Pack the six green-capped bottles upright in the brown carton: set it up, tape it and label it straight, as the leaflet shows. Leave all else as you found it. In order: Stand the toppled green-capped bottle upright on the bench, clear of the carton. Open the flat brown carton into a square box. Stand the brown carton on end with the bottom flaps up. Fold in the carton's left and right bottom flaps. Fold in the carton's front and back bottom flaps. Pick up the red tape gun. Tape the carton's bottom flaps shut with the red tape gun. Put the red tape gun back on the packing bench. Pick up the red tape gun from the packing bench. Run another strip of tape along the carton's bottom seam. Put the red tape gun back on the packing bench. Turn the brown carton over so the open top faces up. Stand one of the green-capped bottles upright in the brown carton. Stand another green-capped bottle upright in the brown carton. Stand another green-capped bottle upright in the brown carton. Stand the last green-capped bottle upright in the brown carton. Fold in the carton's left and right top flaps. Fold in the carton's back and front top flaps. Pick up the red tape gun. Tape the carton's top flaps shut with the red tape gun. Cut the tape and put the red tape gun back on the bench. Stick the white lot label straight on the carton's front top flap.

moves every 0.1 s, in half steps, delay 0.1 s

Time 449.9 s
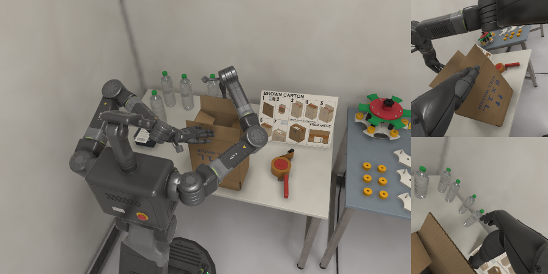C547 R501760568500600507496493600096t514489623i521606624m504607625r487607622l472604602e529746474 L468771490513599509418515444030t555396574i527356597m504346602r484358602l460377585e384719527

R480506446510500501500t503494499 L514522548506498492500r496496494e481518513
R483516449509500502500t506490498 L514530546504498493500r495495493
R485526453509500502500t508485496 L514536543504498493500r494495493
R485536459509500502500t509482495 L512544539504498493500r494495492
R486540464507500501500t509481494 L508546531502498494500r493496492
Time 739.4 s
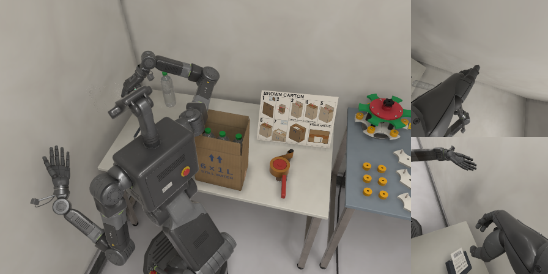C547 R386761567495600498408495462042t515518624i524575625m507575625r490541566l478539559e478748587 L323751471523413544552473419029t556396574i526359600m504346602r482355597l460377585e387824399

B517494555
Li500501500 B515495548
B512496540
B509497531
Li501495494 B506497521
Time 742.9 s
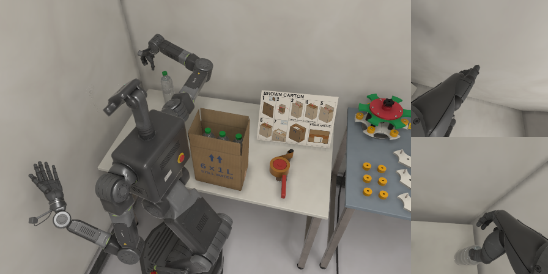C547 R394775661497600503434495575056t515511624i524582625m507582625r490541566l478539559e475746599 L318751455512413548570473434029t556396574i526359600m504346602r482355597l460377585e397824400

R540516555502538501500
R540516552500538500500
R541516550501538498500
R541518548501538498500
R538516545500536500500
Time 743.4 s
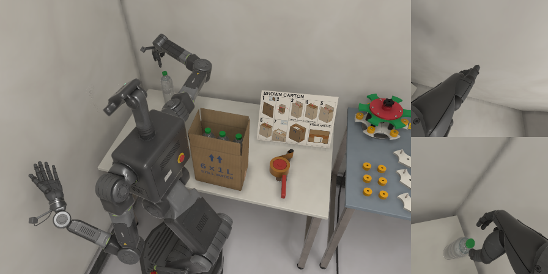C547 R406780676498600505464495593056t515511624i524582625m507582625r490541566l478539559e474747599 L318751455512413548570473434029t556396574i526359600m504346602r482355597l460377585e397824400

R524508528500524500500
hold
R498498499
R497498497
hold
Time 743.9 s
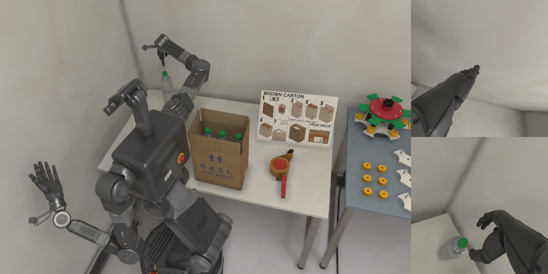C547 R410782681498600505478495597056t515511624i524582625m507582625r490541566l478539559e472748600 L318751455512413548570473434029t556396574i526359600m504346602r482355597l460377585e397824400

hold
hold
R496496499
Li500501500
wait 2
R498546499 Li501495494
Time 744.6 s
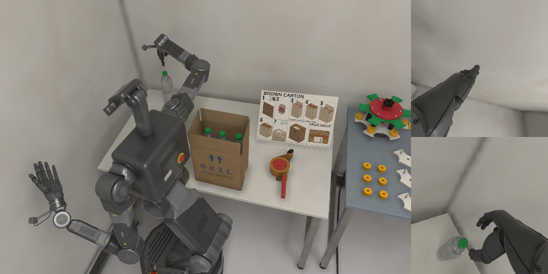C547 R410782681499600505478495597056t515511624i524582625m507582625r490541566l478539559e472748600 L318751455512413548570473434027t556396574i526362604m504346602r482355597l460377585e397824400

R497590500501500498500
R497598500
R497582500
R498564499 Li500497496
R498548499
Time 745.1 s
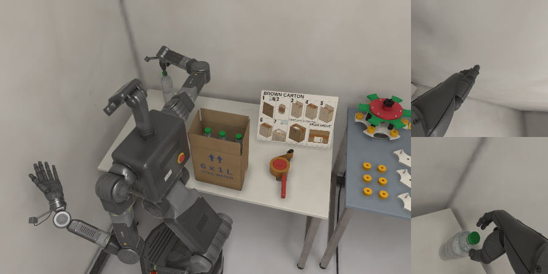C547 R410802681499600505478495597056t515511624i524582625m507582625r490541566l478539559e473750600 L318751455512413548570473434028t556396574i527359601m504346602r482355597l460377585e397824400

R498526499
hold
hold
Rt500504500i500497500m500497500
Rt500506500i500495500m500495500
Ri500495500
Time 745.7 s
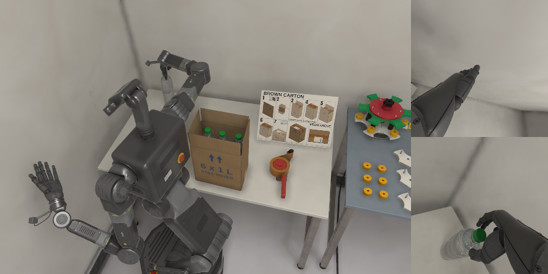C547 R410807681499600505478495597053t515513624i524581625m507581625r490541566l478539559e472751600 L318751455512413548570473434028t556396574i526359601m504346602r482355597l460377585e397824400

Rt500505500i500495500m500495500
Rt500504500i500495500m500495500
Rt500504500i500495500m500495500
Rt500504500i500495500m500495500
Rt500504500i500495500m500495500
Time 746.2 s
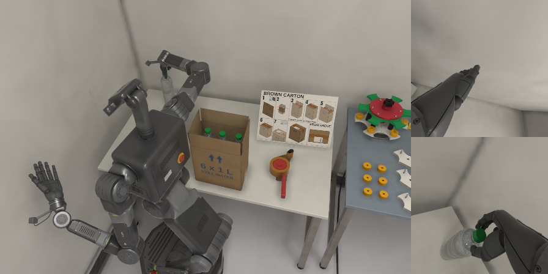C547 R410807681499600505478495597038t515520624i524573625m507573625r490541566l478539559e472751600 L318751455512413548570473434028t556396574i526359601m504346602r482355597l460377585e397824400

Rt500504500i500495500m500495500
Rt500504500i500495500m500495500
Rt500504500i500495500m500495500
Rt500504500i500495500m500495500
Rt500505500i500495500m500495500
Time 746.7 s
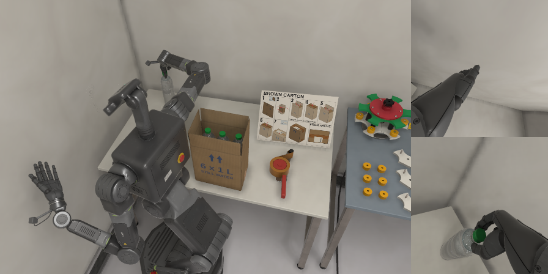C547 R410807681499600505478495597025t515526624i524566626m507566625r490541566l478539559e472751600 L318751455512413548570473434028t556396574i526359601m504346602r482355597l460377585e397824400

Rt500505500i499500500m500495500
Rt500501500i499498500m499500500
Rt500509497i499494498m499497498r500500499
Rt501516495i499489497m499493497r500500497l501500497
Ri499490497m500493497
Rr500500497
Rr500500497l501501498
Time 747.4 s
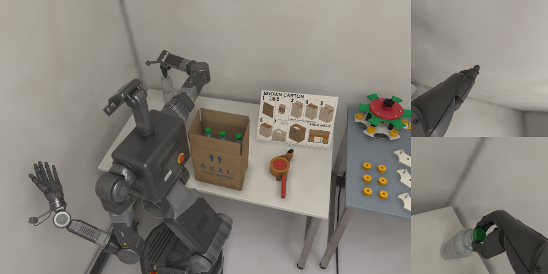C547 R410807681499600505478494597019t515529624i524564626m506562625r490541563l479539556e472751600 L318751455512413548570473434028t556396574i526359600m504346602r482355597l460377585e397824400

Rl501501498
Rr500500497l500500498
Ri498490497r500500497l500500498
hold
Rr500501497l500501498
hold
R497496497
Rr499501498l500501499
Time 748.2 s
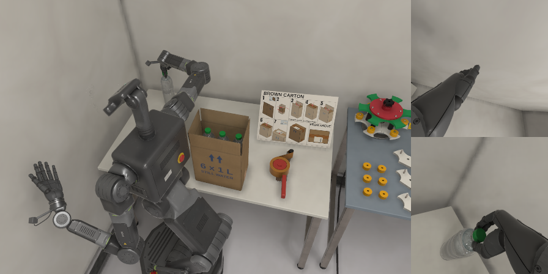C547 R410807681499600506478494597019t515529624i524564626m506562625r490541557l479541552e472751600 L318751455512413548570473434029t556396574i526359600m504346602r482355597l460377585e397824400

hold
hold
R497484497
R497470497
R498450499t501516496m500494498r500501500
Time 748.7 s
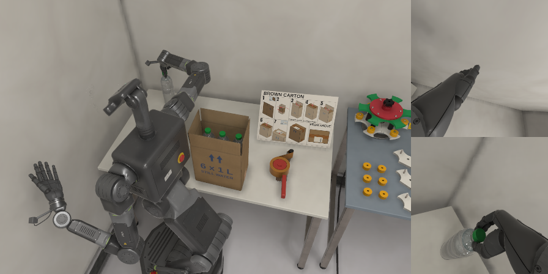C547 R410807681500600505477495597019t515529624i524564626m506562625r490542556l478542551e472751600 L318751455512413548570473434029t556396574i526359600m504346602r482355597l460377585e397824400

R500432497t501518494i498489496m500493497
R500412497t501520493i498488496m500492496
R498400496t502521493i498487496
R498388496
R498384496 Li500501500
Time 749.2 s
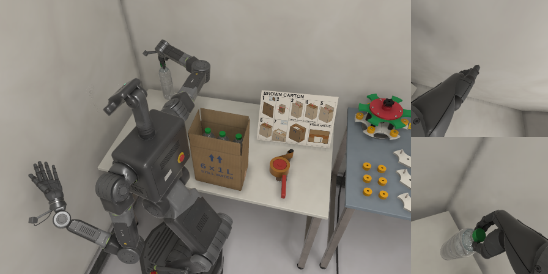C547 R410788681499600505478495597019t514529624i524564626m506562625r490543556l478542551e473749600 L318751455512413548570473434029t556396574i526359600m504346602r482355597l460377585e397824400

R498378499
R497378497
R497378495 Li501495494
R497378495e450476513
R498378496e440462509
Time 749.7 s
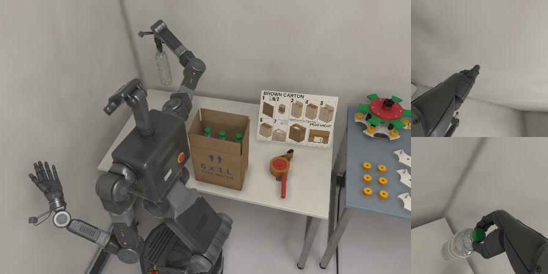C547 R410759681499600505478495597019t514529624i524564626m507562625r490543556l478542551e465747602 L318751455512413548570473434028t556396574i526361603m504346602r482355597l460377585e397824400

R497378495 Li500496495
R499384486500498500500
R501390477500494500500
R506396465503490500500
R509406452503486500500
